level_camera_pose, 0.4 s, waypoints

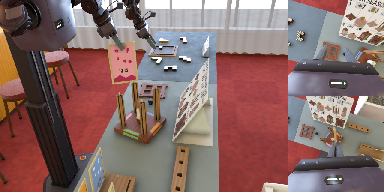R -118 412 1036, 44 90 7, 17 0 -99, 4. L 22 560 1411, 50 87 -2, -3 0 -100, 58. Base. Camera 1694, -3 54 84, 100 6 0
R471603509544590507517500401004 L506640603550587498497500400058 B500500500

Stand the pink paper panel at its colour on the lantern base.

R470608527536590526559500419000
